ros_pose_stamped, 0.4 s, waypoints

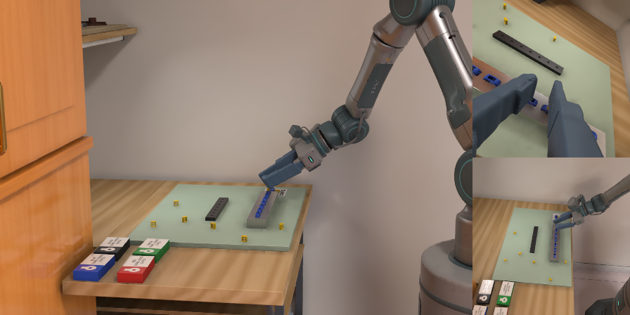R 609 -162 79, 77 33 -55, 48 -87 14, 22. Base. Camera -192 1583 536, 44 -87 -21, -89 -45 -1
pose: {position: {x: 0.6088, y: -0.1615, z: 0.0789}, orientation: {x: -0.844, y: -0.252, z: -0.471, w: 0.057}}
gripper: {position: 0.0217}
base: {forward: 0.0000, left: 0.0000, turn_left: 0.000}

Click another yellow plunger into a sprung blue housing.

pose: {position: {x: 0.6197, y: -0.1349, z: 0.0826}, orientation: {x: -0.739, y: -0.549, z: -0.391, w: -0.003}}
base: {forward: 0.0000, left: 0.0001, turn_left: 0.000}
